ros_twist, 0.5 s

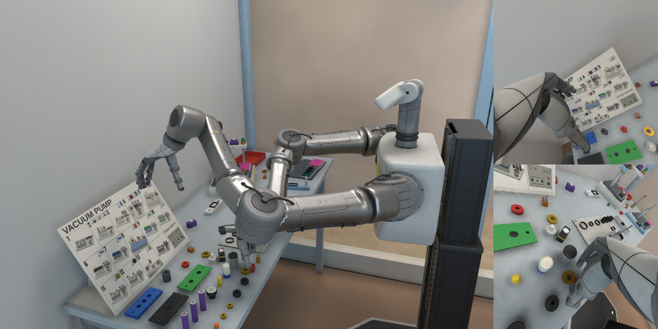R 524 228 814, -8 16 -98, 43 -88 -18, 24, tips 15 23 122, 17 79 123, 6 47 80, -11 43 71. L 743 302 1112, 0 0 -100, -100 0 0, 104, tips 9 10 133, 25 -112 135, 6 -113 135, -11 -113 131. Base. Camera 145 1240 1583, 31 -88 -36, -95 -31 -5

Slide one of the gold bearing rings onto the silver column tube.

right_twist: {linear: {x: -0.001, y: 0.000, z: -0.053}, angular: {x: 0.00, y: 0.00, z: 0.00}}
right_gripper: {position: 0.024}
right_thumb: {thumb_x: 0.000, thumb_y: 0.000, thumb_z: 0.000}
right_index: {index_x: 0.000, index_y: 0.000, index_z: 0.000}
right_middle: {middle_x: 0.000, middle_y: 0.000, middle_z: 0.000}
right_ring: {ring_x: 0.000, ring_y: 0.000, ring_z: 0.000}
left_twist: {linear: {x: 0.000, y: 0.000, z: 0.000}, angular: {x: 0.00, y: 0.00, z: 0.00}}
left_gripper: {position: 0.104}
left_thumb: {thumb_x: 0.000, thumb_y: 0.000, thumb_z: 0.000}
left_index: {index_x: 0.000, index_y: 0.000, index_z: 0.000}
left_middle: {middle_x: 0.000, middle_y: 0.000, middle_z: 0.000}
left_ring: {ring_x: 0.000, ring_y: 0.000, ring_z: 0.000}
cmd_vel: {linear: {x: 0.000, y: 0.000}, angular: {z: 0.000}}
